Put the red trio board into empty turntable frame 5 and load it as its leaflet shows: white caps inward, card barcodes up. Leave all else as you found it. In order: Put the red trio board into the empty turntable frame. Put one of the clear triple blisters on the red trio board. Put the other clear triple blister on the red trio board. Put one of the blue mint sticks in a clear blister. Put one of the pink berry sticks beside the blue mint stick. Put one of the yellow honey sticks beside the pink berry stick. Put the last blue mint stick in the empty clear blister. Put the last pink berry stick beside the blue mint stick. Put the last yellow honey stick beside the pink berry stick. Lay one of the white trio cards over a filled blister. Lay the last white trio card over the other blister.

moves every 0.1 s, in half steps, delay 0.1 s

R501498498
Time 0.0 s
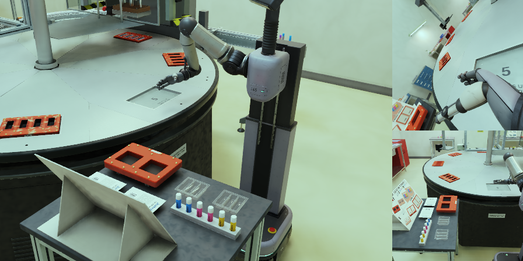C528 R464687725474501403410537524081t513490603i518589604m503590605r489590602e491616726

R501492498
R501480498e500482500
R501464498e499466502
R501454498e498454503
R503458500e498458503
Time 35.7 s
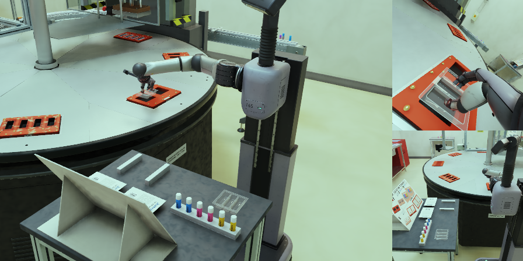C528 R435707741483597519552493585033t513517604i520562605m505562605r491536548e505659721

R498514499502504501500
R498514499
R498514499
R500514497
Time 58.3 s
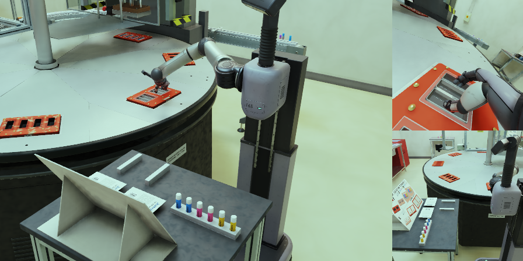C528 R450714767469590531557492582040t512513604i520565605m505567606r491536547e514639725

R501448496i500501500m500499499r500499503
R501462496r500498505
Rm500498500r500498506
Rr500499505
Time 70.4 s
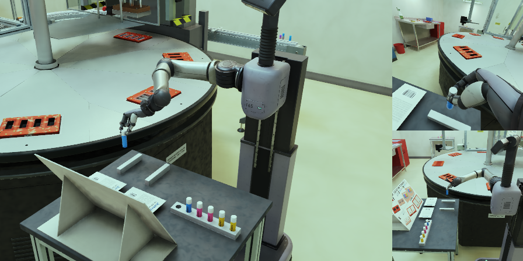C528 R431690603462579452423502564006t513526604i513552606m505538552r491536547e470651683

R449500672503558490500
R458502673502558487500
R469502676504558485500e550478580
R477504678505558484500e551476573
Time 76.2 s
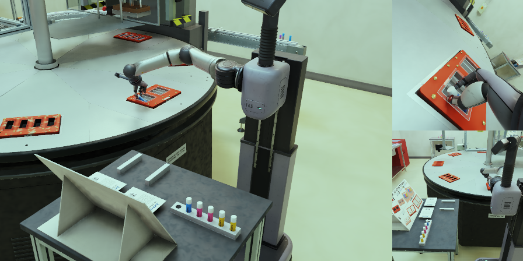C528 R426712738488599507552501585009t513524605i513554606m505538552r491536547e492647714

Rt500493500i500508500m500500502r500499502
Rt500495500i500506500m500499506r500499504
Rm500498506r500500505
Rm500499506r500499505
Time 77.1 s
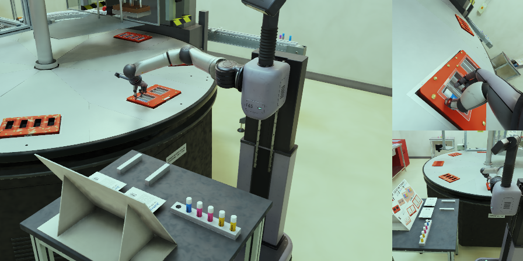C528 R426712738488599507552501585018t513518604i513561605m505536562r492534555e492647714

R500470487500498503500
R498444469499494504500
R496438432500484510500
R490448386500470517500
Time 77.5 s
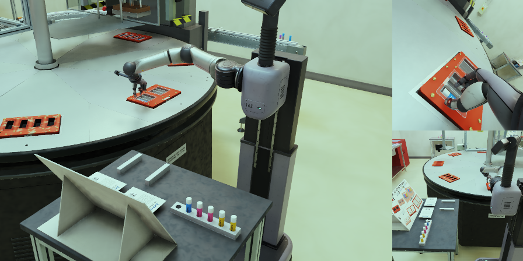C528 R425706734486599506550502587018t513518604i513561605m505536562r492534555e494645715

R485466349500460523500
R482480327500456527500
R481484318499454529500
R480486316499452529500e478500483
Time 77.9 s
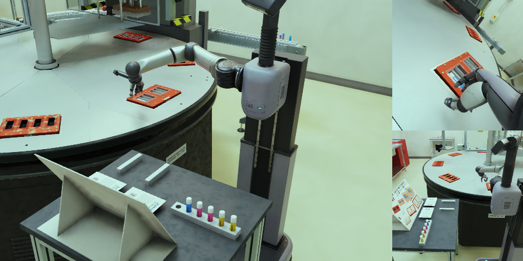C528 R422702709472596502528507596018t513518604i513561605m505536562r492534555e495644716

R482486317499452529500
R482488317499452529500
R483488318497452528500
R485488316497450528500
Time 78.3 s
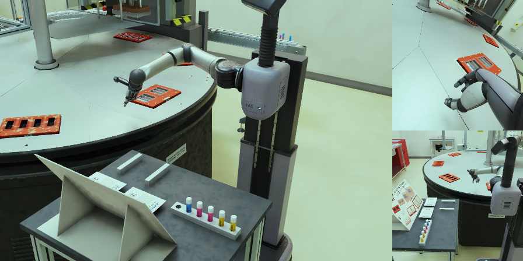C528 R418700681458590492501510600018t513518604i513561605m505536562r492534555e490645712

R495490316497450528500
R505490316498448526500
R518492319498448523500
R529492320497446520500
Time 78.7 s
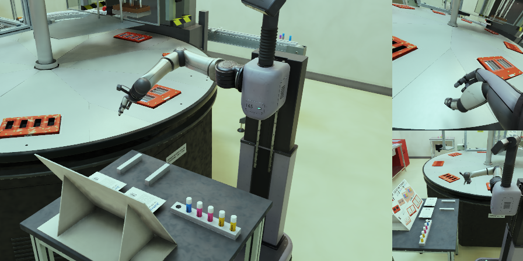C528 R418698652450584478473509596018t513518604i513561605m505536562r492534555e481648703

R543494322496446519500
R553494325497444518500
R563496328498444516500
R573498332498444513500
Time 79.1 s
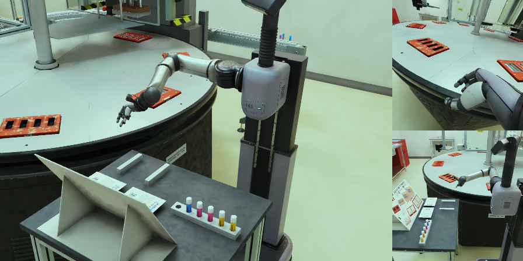C528 R425697624451578462445506583018t513518604i513561605m505536562r492534555e474650693

R582498336499444512500
R588498341497444510500
R595498346498444509500
R602500349500444507500e478522406
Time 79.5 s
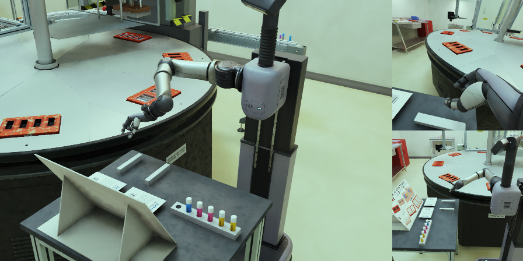C528 R438697598460575448423503563018t513518604i513561605m505536562r492534555e468653679

R607502353501446506500e480524406
R612502356499446504500e487528403
R617502360500448503500
R620502362500448503500
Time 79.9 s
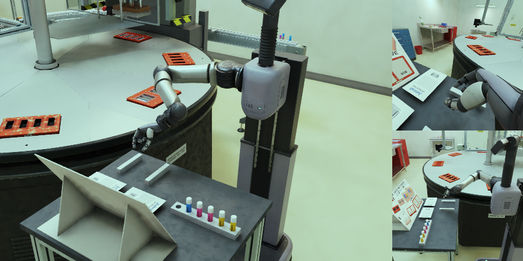C528 R455697575475575439408500538018t513518604i513561605m505536562r492534555e466657663

R625504366502448501500
R628504368502448501500
R630504372502448501500e519518394
R631504378503450500500
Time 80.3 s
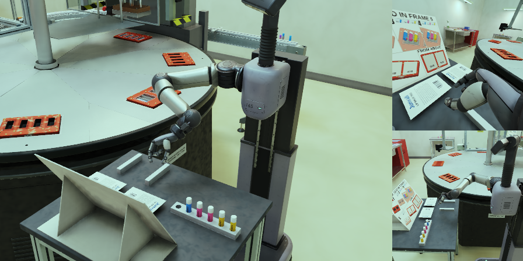C528 R475698554492575435401499511018t513518604i513561605m505536562r492534555e467659645

R625502386501452498500
R614502398501458498500
R598502411501464498500
R584502428501470498500e531504435
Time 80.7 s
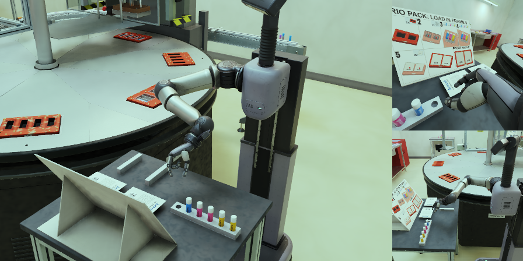C528 R494699537508576436401500488018t513518604i513561605m505536562r492534555e472660630

R566500445501476498500e526508452
R550500460500482500500
R532500474500488500500
R518500486
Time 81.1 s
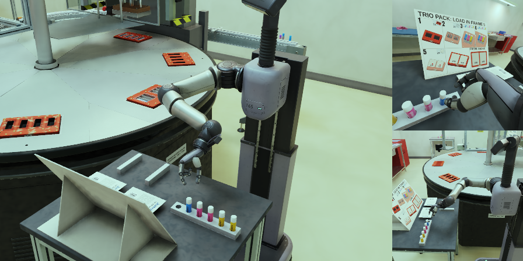C528 R503699529515576437403500476018t513518604i513561605m505536562r492534555e476661624

hold
hold
R503498500
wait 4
R503498502
R505498504
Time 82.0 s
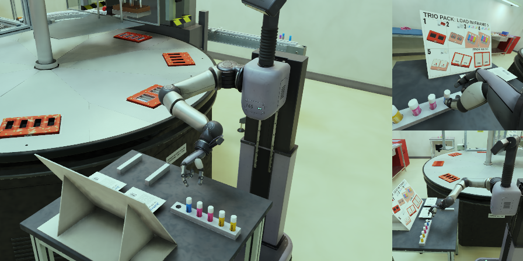C528 R503699528516576438403500475018t513518604i513561605m505536562r492534555e476661623

hold
hold
hold
hold
R509508484502500501500
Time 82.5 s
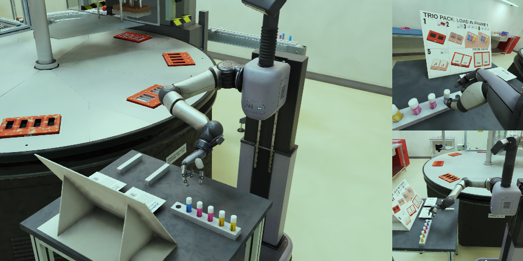C528 R504699529516576438403500475018t513518604i513561605m505536562r492534555e476661623

R517520468
R529538444506498502500
R534550431506498502500
R531556438
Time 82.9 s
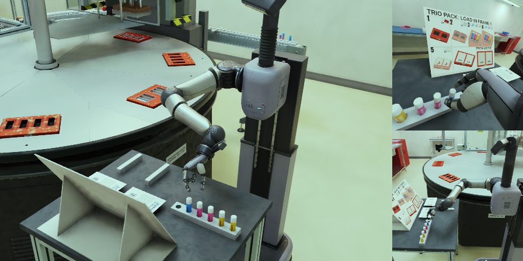C528 R507704522516578439403500475018t513518604i513561605m505536562r492534555e481663617

R522552457
R513536480502500501500
hold
hold
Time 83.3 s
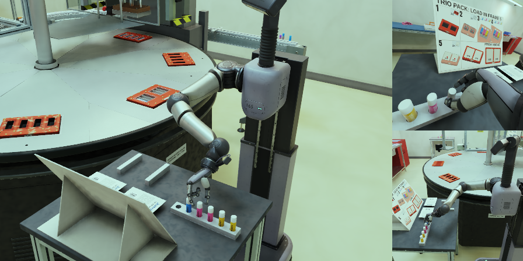C528 R509711516516579441403500475018t513518604i513561605m505536562r492534555e486666612

hold
hold
Rt500504500i500496500
Rt500511500i500489500
Rt500505499i500496499
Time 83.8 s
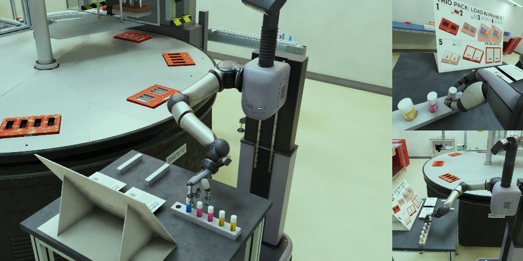C528 R509711516516579441403500475015t513520605i513559605m505536562r492534555e486666612

Rt500502500i500498500
Ri500499500
Rt500505499i500494499r500500499
Rt500509498i501489497m500500498r500500497
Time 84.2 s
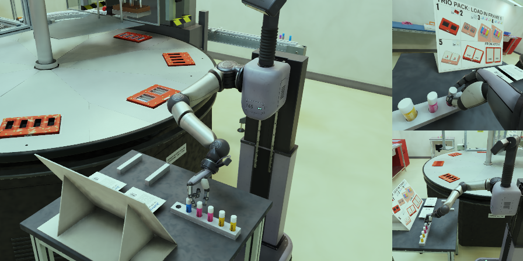C528 R509711516516579441403500474009t513524604i513554605m506536562r492534555e486666612

Rt500501500i500499500m500500501r500499500
Rt500503499i500497499m499500500r500500501
Rt501508498i501493498m500500498r500500499
Rt501511497i502489497
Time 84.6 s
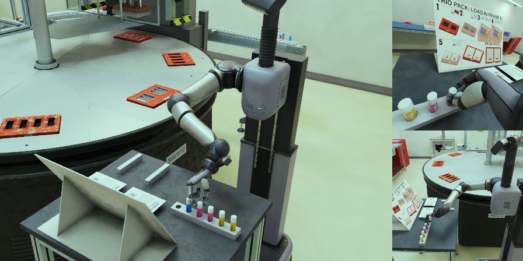C528 R509711516516579441403500475007t513525604i513552605m505536562r492534555e486666612

Rm500500497
Rm500500497r500500498
Rt501511497r500500498
Rm500500497r500500498
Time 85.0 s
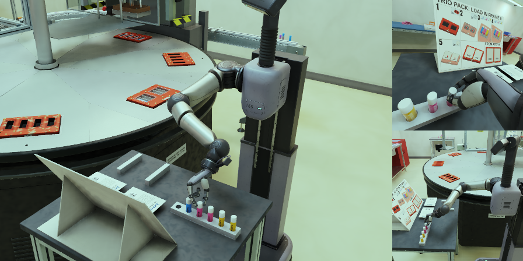C528 R509711516516579441403500475005t513526604i513551605m505537557r492534551e486666612

Rr500500498
hold
Rm500500498r500501498
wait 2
R502476501t501510498m500501498r500501498
R502448501t502509498i501491497e493484502
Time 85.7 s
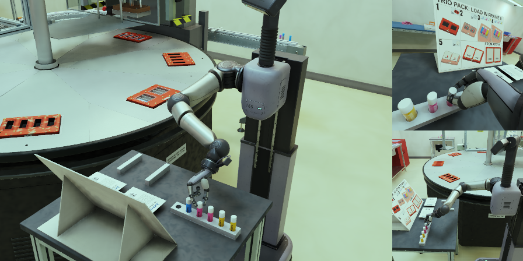C528 R509711516516579441403500474006t513526604i513551605m505537554r491535548e486665612

R500408503e488466503
R492384511500504500500i501492497r500501499e481452508
R462390541500514500500t501508497e465454531
R428416576500526500500
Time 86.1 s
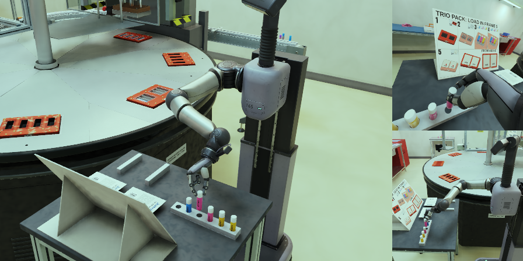C528 R508696518514579440403500477006t513526604i513552605m505538553r491536547e483659613

R398452606499536502500
R379476622499544502500
R372490629499546502500t500508498i501493498e441494606
R369496632499548502500e446500617
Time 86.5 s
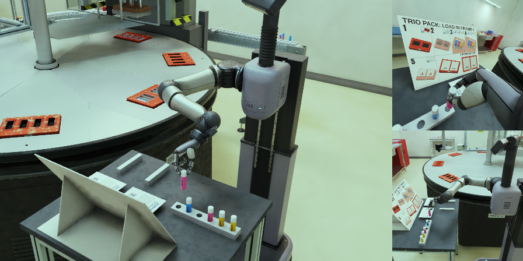C528 R490690535501578438400500497006t513526604i513551605m505538552r491536547e473656627

R368498634499548502500e456500617
R368498634499548502500e463496620
R368498634500548500500e473492617
R371498633500548500500e481490616
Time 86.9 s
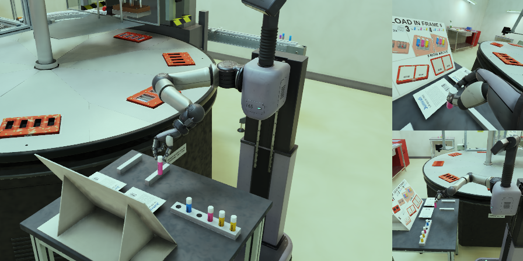C528 R468689556485578439403499522006t513526604i513552605m505538552r491536547e467656645

R376498637500548500500e490490614
R381498640500550500500e496486616
R389498646500550497500e504488615
R398498654501552496500
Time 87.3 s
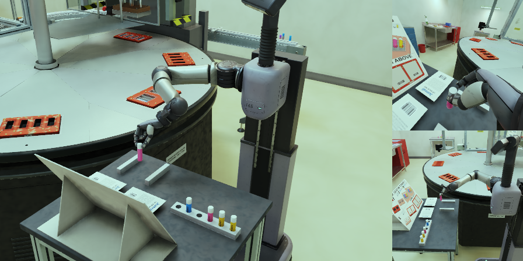C528 R448689577470578444412500547006t513526604i513552605m505538552r491536547e466654664

R409500662502552494500
R419500666502554494500
R431502670502554491500
R440500675503554490500
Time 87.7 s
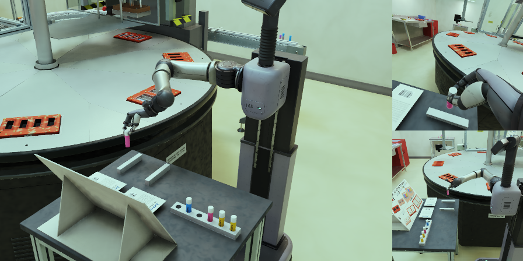C528 R434690603459579455429503570006t513526604i513552605m505538552r491536547e469651681

R452502679502554487500
R461502680504554485500
R469502682504554485500
R477502682504554485500e561484585
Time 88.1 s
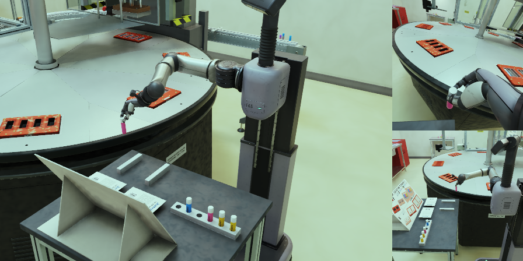C528 R426690632454583469452506588006t513526604i513552605m505538552r491536547e477649697

R485502684503554482500e565480581
R491504686503554482500
R499504686503554482500
R504504685503552482500
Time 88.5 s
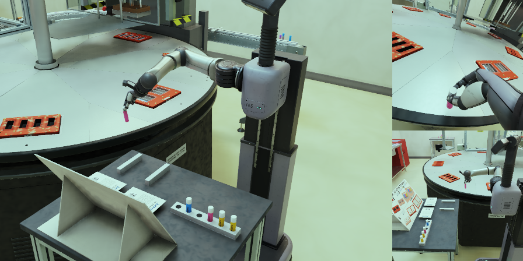C528 R424691662455588483480508598006t513526604i513552605m505538552r491536547e487646710

R510504684503552480500
R515504684503550480500e566490549
R520506684501550478500e559488539
R525506684501550478500e552486531
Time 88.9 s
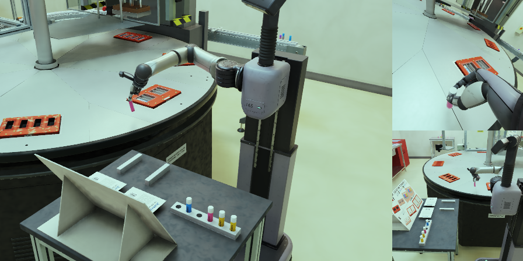C528 R425692692462592496508508599006t513526604i513552605m505538552r491536547e497645718

R529506681501548478500
R531504675503546480500
R529504661503544480500
R529504646503540482500
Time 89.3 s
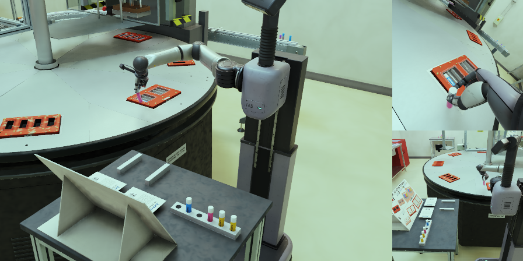C528 R430694720473596504534505594006t513526604i513552605m505538552r491536547e504644721

R525502621502532484500
R522500598501526488500
R516500572502520491500
R512500551502514494500
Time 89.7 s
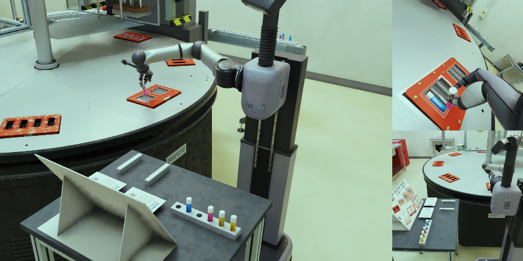C528 R433694738482598508549502587006t513526604i513552605m505538552r491536547e505643722

R506500529
R503498512501504498500
hold
hold
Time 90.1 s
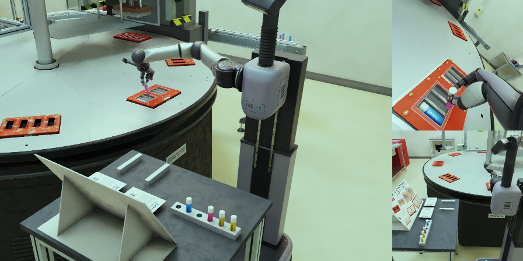C528 R434695742484598509552501585006t513526604i513552605m505538552r491536547e505643722

hold
hold
hold
R498498493t502508498
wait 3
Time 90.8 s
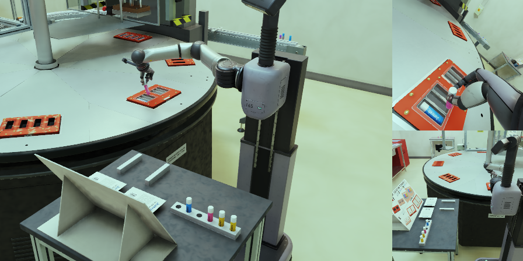C528 R434695742484598510552500585006t514526604i513552605m505538552r491536547e504643721

hold
R498516499498500496500
R497534500495498494500
R496552499496498492500
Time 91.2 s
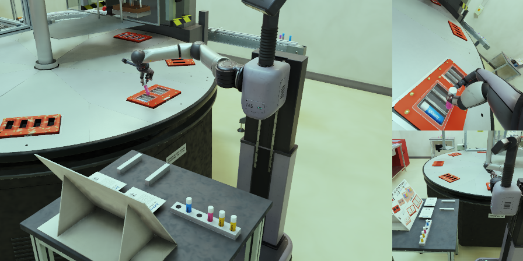C528 R434697742485598508552501585006t514526604i513552605m505538552r491536547e503644721

R494560501496500495500
R486552505498500496500
R480540510
R475530514
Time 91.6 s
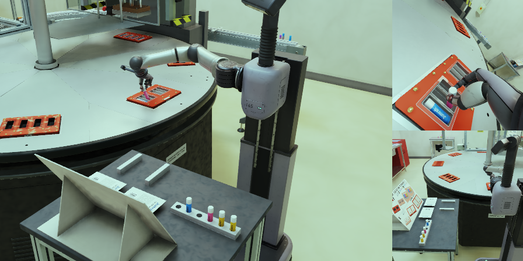C528 R432705743488599507552501585006t514526604i513552605m505538552r491536547e500647719

R475528514
R481528508
R490526503t500507498i501492498
R502522497
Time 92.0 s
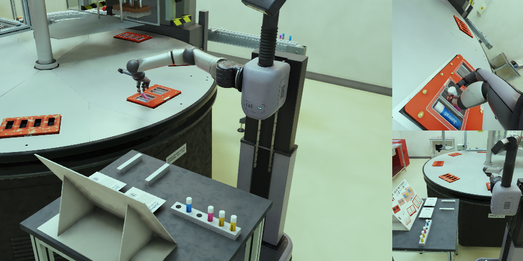C528 R428710745488599506552501585006t514526604i513552605m505538552r491536547e496649717

R509516492
R510510493
hold
hold
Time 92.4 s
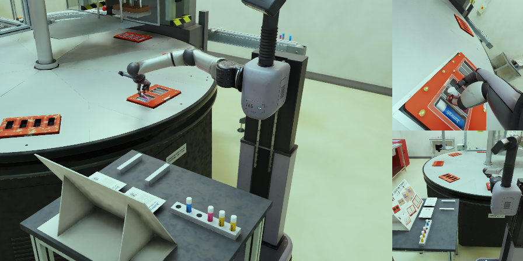C528 R429712744488599507552501586006t514526604i513552605m505538552r491536547e496650717

R502498497
hold
hold
Rt500504499i501496499
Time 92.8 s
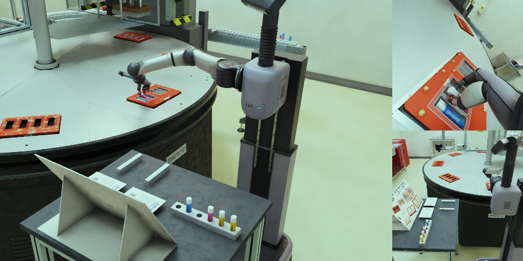C528 R429712744488599507552501585006t514526604i513552605m505538552r491536547e496650717

Rt499500500i500499500
R501498498t500498500i500502500
Rt500497500i500503500
Rt500496500i500504500
Rt500494500i500507500m500500502r500499502
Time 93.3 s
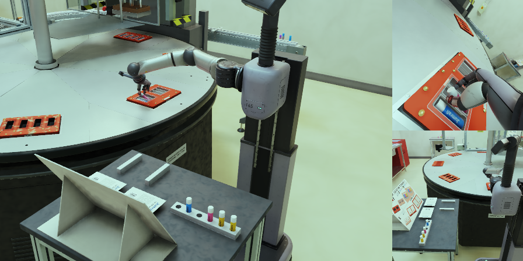C528 R430712744488599507552501585011t514522604i513555605m505538552r491536547e496650717

Rt500496500m500499506r500499504
Rt499498500m500498506r500499504
Rt499499500m500499506r500499505
Rm500500504r500499504
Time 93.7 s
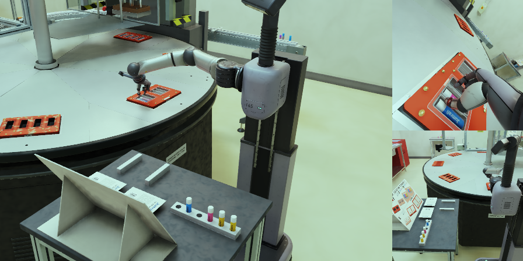C528 R429712744488599507552501585017t513519604i513560605m505536559r492535551e496650717

Rm500501503r500499504
hold
R500494497
R500486497m500500501r500500501
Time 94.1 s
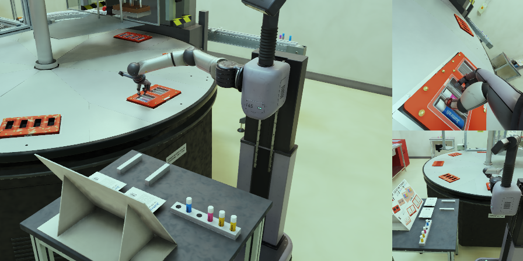C528 R429712744488599507552501585018t513518604i513561605m505537562r492534555e496650717

R498468486500498503500
R492444464501492506500
R479438427500484513500
R464448384503474520500
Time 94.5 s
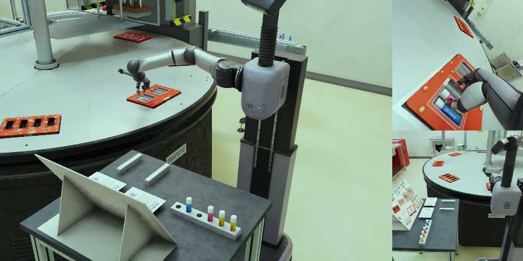C528 R428706740485599506549502587018t513518604i513561605m505536562r492534556e498648718

R454466351504466525500
R447480331503460530500e478496486
R444484324503458530500e467500478
R444486321502458531500e461498471
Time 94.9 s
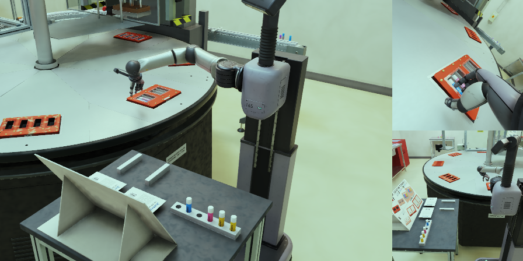C528 R420701716470595504531506595018t513518604i513561605m505536562r492534556e496647717

R447486321500458530500
R447488321500458530500
R452486320500458530500
R461488319501456528500
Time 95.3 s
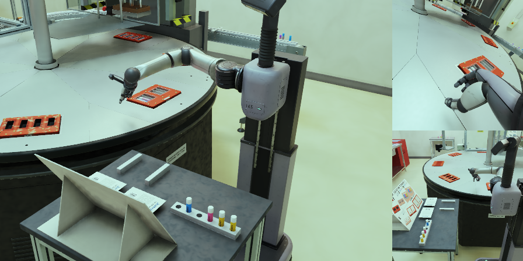C528 R410699688455589496507508599018t513518604i513561605m505536562r492534556e488648711

R476488318501454528500
R493490315501452526500
R513490315500450523500
R531492318500448520500
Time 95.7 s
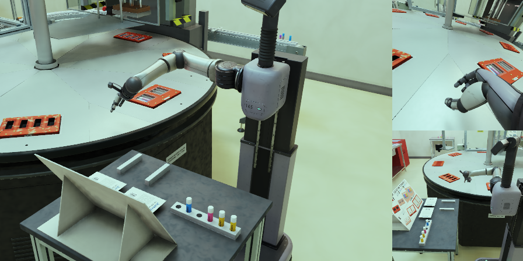C528 R407698659445582484481506598018t513518604i513561605m505536562r492534556e480650702

R548494321498448519500
R562496327498448516500
R574496331498448513500
R583498335499448512500
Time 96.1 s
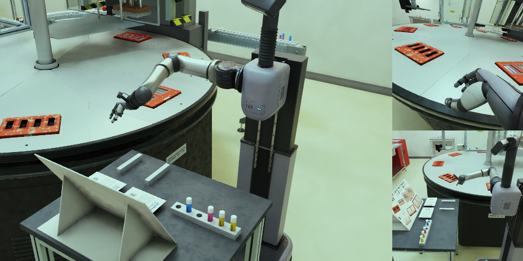C528 R415697631445577468454504589018t513518604i513561605m505536562r492534556e474651694

R592498339500450510500
R600500345500450507500
R608498348500450507500
R614500353501450506500
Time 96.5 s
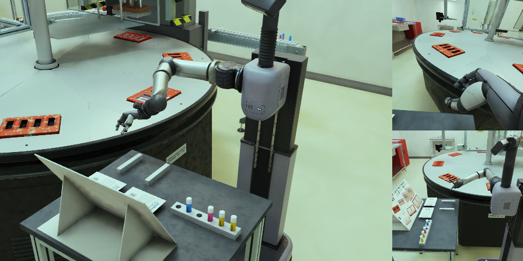C528 R430697606452574454432501573018t513518604i513561605m505536562r492534556e469653682

R619500357501452506500
R621500361500452503500
R626502364502452501500e488516396
R629502367502454501500
